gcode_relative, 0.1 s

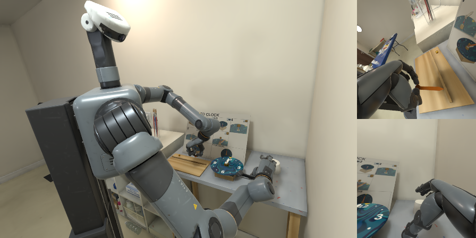R 626 2 77, 29 75 -60, 79 16 59, 96, tips 17 -13 122, 29 104 124, 6 107 125, -18 107 121. L 385 216 92, 1 0 -100, 83 -56 1, 1, tips 17 -32 108, 25 -56 109, 6 -44 66, -13 -42 58. Base. Camera 105 -595 592, 24 92 -30, 95 -28 -11

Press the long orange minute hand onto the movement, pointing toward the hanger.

T2 G91 G1 X21.5 Y-17.1 Z2.2 A0.2 B0.0 C3.3 S0.0
